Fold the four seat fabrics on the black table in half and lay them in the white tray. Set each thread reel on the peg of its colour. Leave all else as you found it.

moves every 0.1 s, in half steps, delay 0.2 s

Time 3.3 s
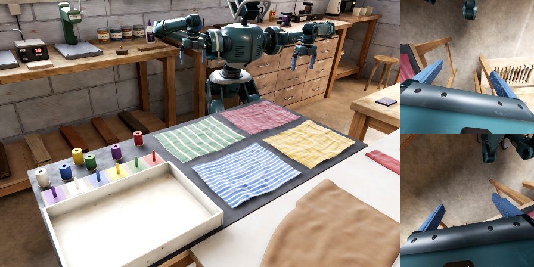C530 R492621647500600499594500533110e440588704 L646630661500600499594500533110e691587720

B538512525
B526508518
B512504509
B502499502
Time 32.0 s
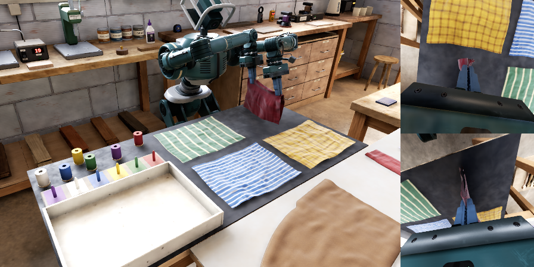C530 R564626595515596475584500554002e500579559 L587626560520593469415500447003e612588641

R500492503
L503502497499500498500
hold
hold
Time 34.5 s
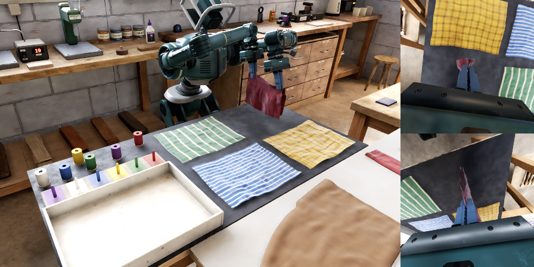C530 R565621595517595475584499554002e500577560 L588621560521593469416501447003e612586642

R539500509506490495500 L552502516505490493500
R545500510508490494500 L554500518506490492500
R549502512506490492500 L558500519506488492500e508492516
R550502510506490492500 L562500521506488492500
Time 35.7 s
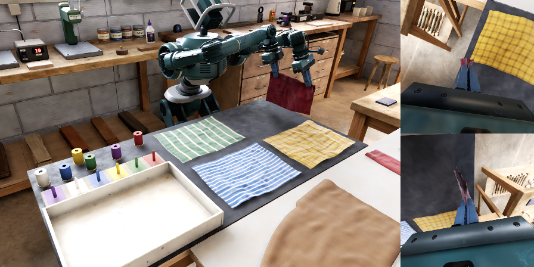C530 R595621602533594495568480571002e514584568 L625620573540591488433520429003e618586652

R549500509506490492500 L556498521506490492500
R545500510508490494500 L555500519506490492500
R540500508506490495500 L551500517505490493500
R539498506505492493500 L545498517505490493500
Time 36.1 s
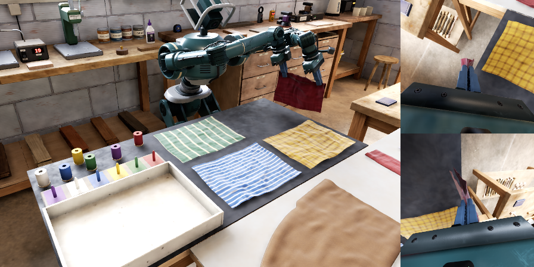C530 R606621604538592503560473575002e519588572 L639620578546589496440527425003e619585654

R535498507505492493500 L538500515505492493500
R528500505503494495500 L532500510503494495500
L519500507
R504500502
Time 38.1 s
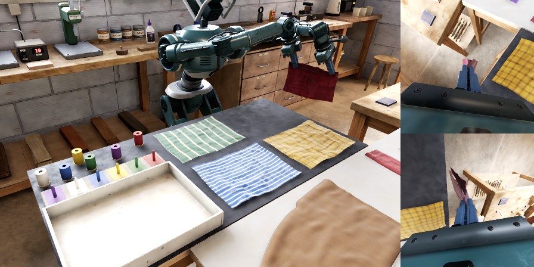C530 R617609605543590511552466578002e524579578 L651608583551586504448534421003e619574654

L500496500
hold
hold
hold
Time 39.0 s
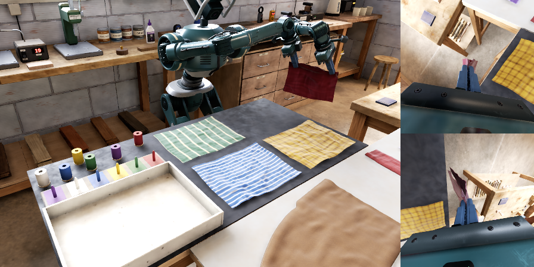C530 R617609605542590511552466578002e524579578 L651608583551586504448534421003e619574654

R499500498 B504484495
B505480493
B506476491
B507472490
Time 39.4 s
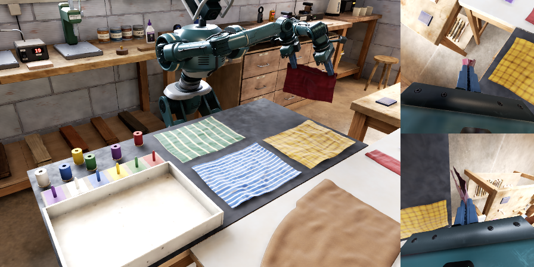C530 R613609601542590510553466578002e520579575 L647609578550586503447534422003e616574650

B508468489
B508466488
B508465488
B509464488
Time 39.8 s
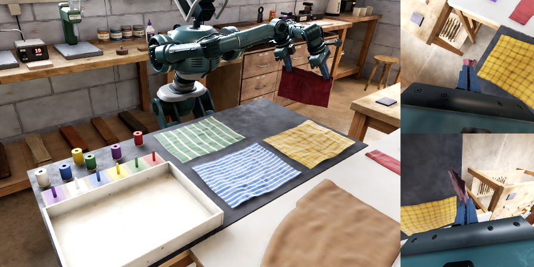C530 R603609588543590509555466576002e510579565 L637609564551586502445534424003e608574637

B509464487
B509464487
B508465488
B508466488
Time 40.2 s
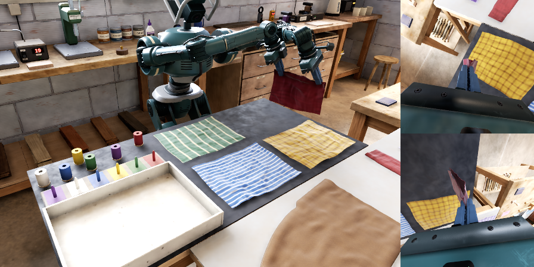C530 R590609572543590507558466574002e495579552 L622608546551586500442534426003e596574620

B507469489
B507472490
B506475492
B505479493
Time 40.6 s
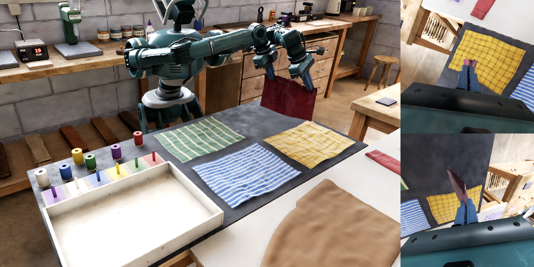C530 R576609557544590506561466572002e481579540 L608608530551586498440534428003e585574605

B504484494
B503489496
B501494498
B501497499
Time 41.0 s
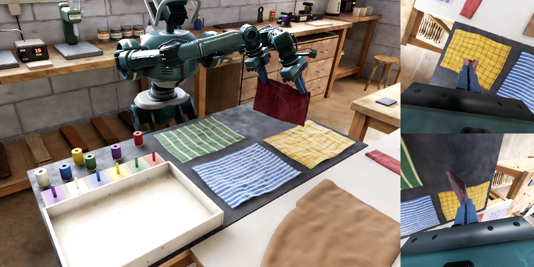C530 R567609547544590505562466570002e472579533 L598608520551586497438534429003e577574596

L501500502 B502497499
B504493497
B506488496
B508483494
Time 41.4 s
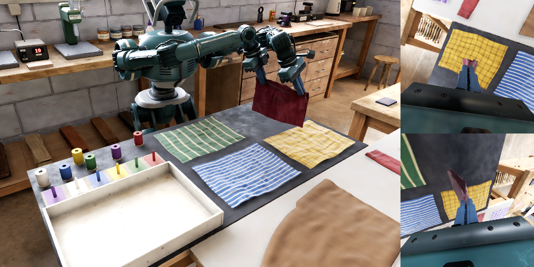C530 R566609546544590505563466570002e470579532 L597608518551586497438534430003e575574594

B510479493
B512475492
B514472491
B515469490
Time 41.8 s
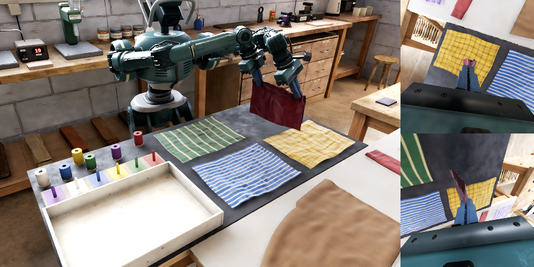C530 R560609538544590504564466569002e464579526 L591608510550586496436534431003e570574585

B516467489
B517465488
B518464488
B519463488
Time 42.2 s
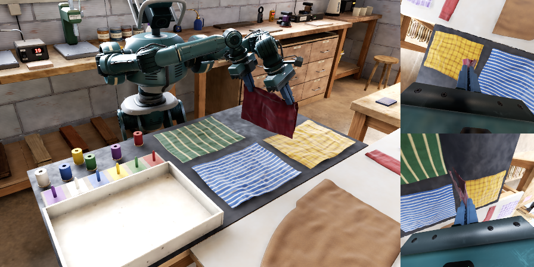C530 R549609523544590503566466567002e453579513 L578609494550586494434534433003e561574570

B519463487
B518463487
B517464488
B517465489
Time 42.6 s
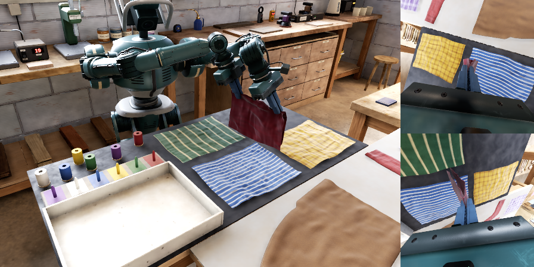C530 R534609504544590501568466565002e438579499 L563609474550586492432534435003e548574551

B516467489
B515469489
B514472491
B512476492
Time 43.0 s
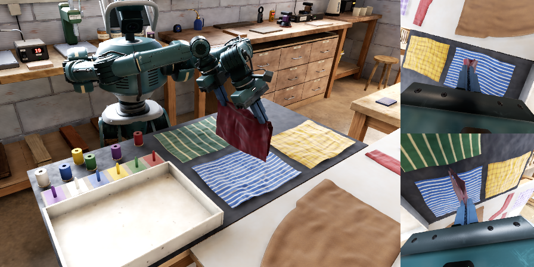C530 R520609488544590499571466562002e424579486 L547609457550586491430534438003e535574534

B510480493
B508484494
B506488496
B504493498
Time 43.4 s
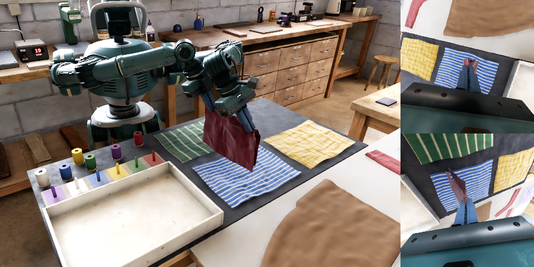C530 R509609476544590498572466560002e413579477 L536609445550586489428534439003e526574522

B502497499
hold
B500499500
B501498499
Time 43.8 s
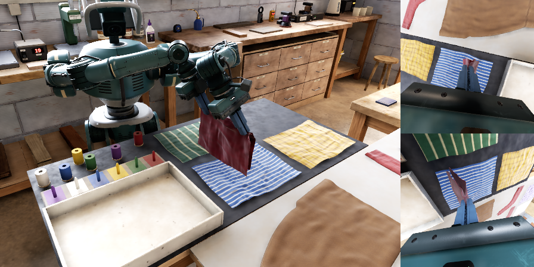C530 R506609472544590498573466560002e410579474 L532608440550586489428534440003e523574518

B501497499
B502496499
B502495499
B503495498
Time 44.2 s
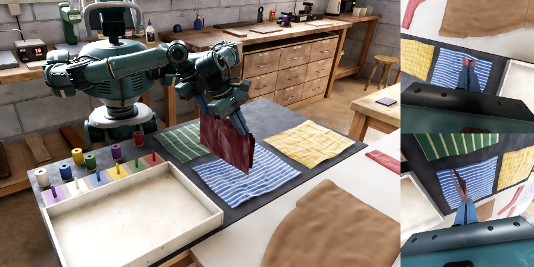C530 R505609472544590498573466559002e409579473 L532609440549586489427534440003e522574518

B503494498
B503494498
B504493498
B504492497
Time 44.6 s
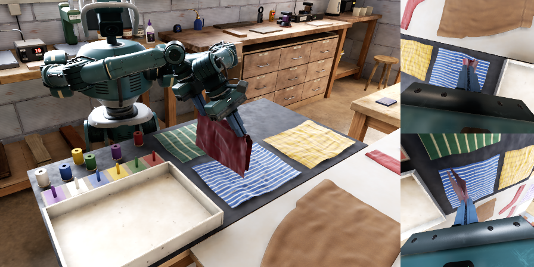C530 R503609470544590498573466559002e407579471 L529609437549586489427534441003e520574515

B504492497
B504492497
B504491497
B505491497
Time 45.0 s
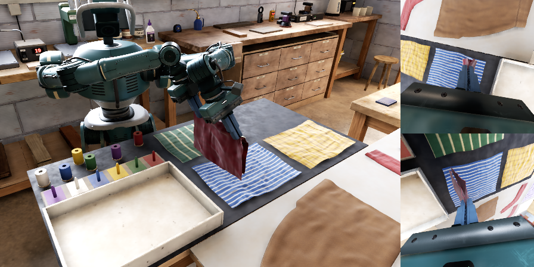C530 R500609466544590497574466559002e403579469 L526609434549586488427534441003e517574512

B505491497
B505491497
B504490497
B504490497
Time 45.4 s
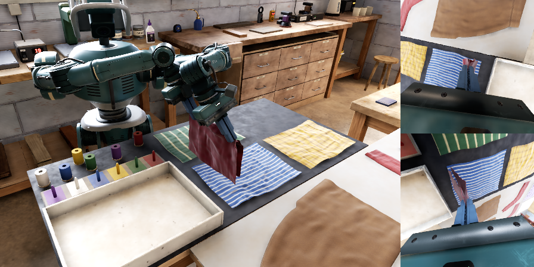C530 R496609462544590497574466558002e399579466 L521608430549586488426534442003e514574508

B505490497
B505491497
B505491497
B504492497
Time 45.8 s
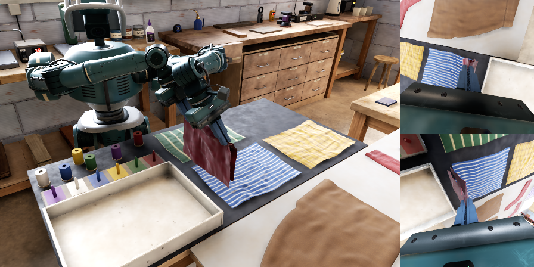C530 R491609458544590496575466557002e395579463 L517608425549586487426534442003e510574503

B504492497
B504492497
B504492497
B504493498
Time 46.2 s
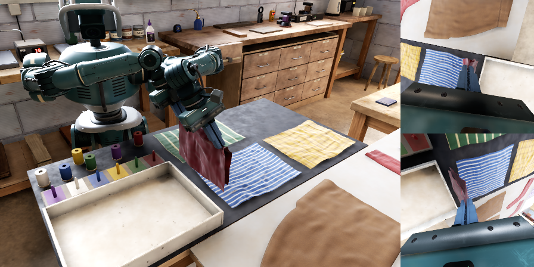C530 R488609454544590496575466557002e391579460 L513608421549586487425534443003e506574499

B503494498
B503494498
B502495498
B502496499
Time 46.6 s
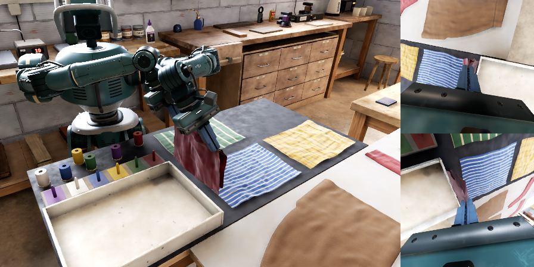C530 R484609451544590496576466556002e388579457 L509609418549586486425534444003e504574496

B502497499
B502497499
hold
hold
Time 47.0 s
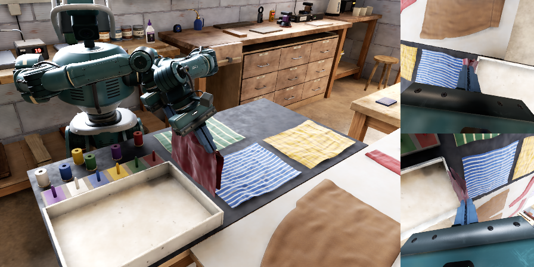C530 R482609449544590495576466556002e386579456 L507608416549586486424534444003e502574494

hold
hold
hold
hold
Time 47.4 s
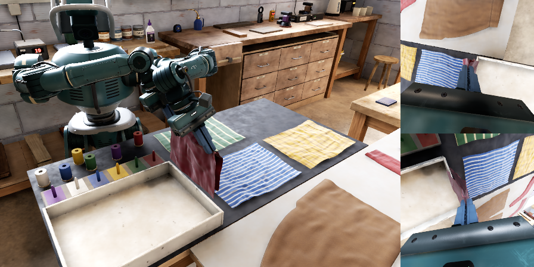C530 R482609449544590495576466556002e386579455 L507608415549586486424534444003e501574494

hold
hold
hold
hold
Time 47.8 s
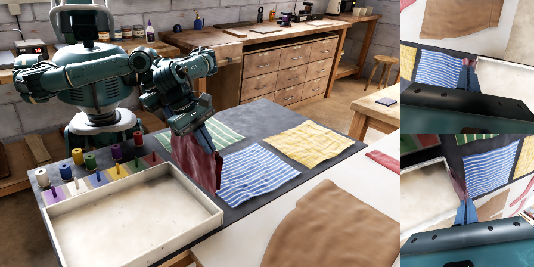C530 R482609449544590495576466556002e386579455 L507608415549586486424534444003e501574494

hold
hold
hold
hold
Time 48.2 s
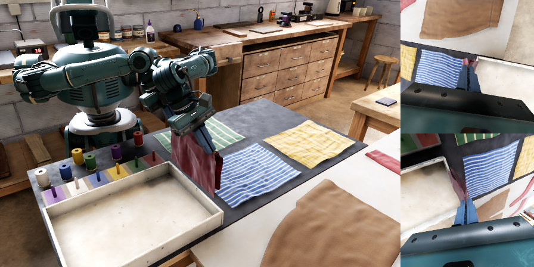C530 R482609449544590495576466556002e386579455 L506608415549586486424534444003e501574494

hold
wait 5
R491522495 L491524495
R483546488 L483548488503502500500
R482558484502502499500 L481560487
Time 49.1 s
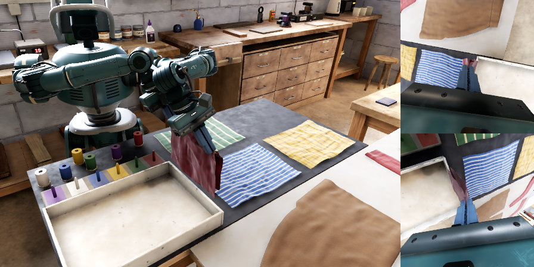C530 R482609449544590495576466556002e386579455 L506609415549586486424534444003e501574494

R484560487 L485560489
R485556492 L485558492
R485552492 L485552489
R483544488 L481542487
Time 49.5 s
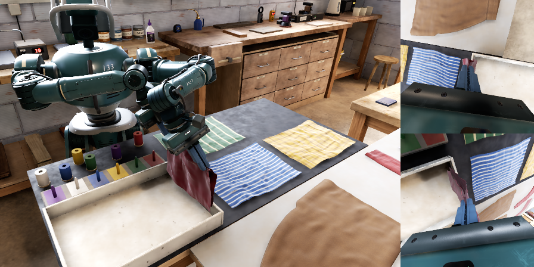C530 R478622446544590495576465555002e381585450 L503622413549586487424535445003e501579491

R479536484 L477536485
R475526482 L475528482
R473522481 L473524481
R471522480 L473520481
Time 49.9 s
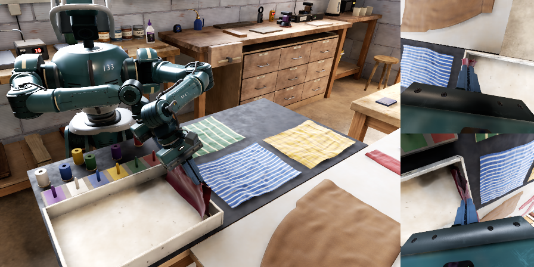C530 R474631443544590495576465555002e376590447 L498631410549586487424534445003e498584488

R471522480 L473522481e473504481
R473524481 L472524479
R473528481 L471526480
R473532481 L473532481
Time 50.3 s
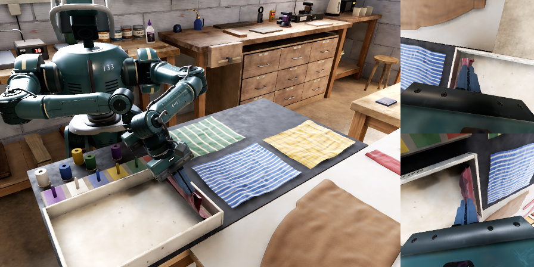C530 R468636439544590495576466555002e370593443 L492636405549586487424535445003e493586483

R473532481 L475534482
R475534482 L475534482
R475536482 L475536482
R475536482 L475536482
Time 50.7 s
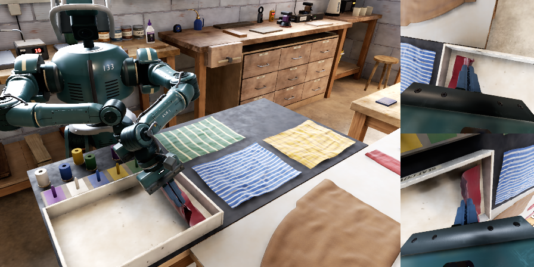C530 R462643434544590495576466555002e364597441 L486643401548587487424534445003e487590479

R476536484 L476536484
R477534482 L477534485
R479534484 L477534485
R480532485 L479532484
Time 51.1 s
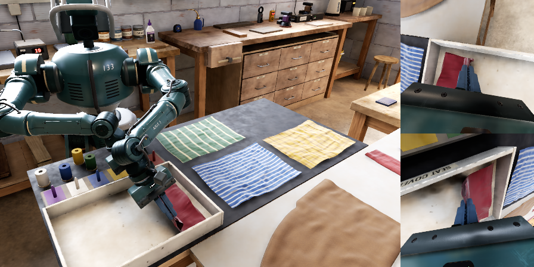C530 R456651430544590495576466555002e358601440 L481651397548587487424534445003e480595475

R481528487 L480528485
R487516490 L488516492
hold
L500500500
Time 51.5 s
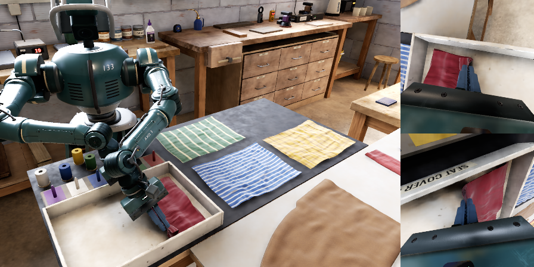C530 R452658427544590495576466555002e354605439 L476657394548587487424534445003e473600472

hold
R500500500
R500500500500500500510 L500500500500500500510
R500500500500500500508 L500498500500500500507
R500500500500500500515 L500498500500500500515
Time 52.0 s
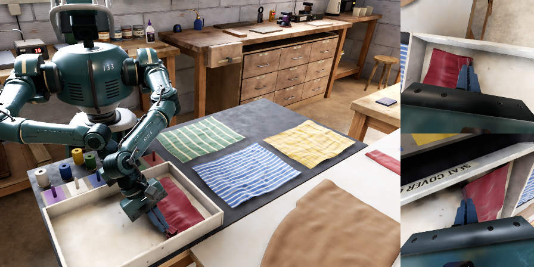C530 R452658427544590495576466555002e354605439 L476658394548587487424534445003e472600472

R500498500
R500498500500500500517 L502500499500500500515
L500498497
R499498498500500500508 L499498498500500500508
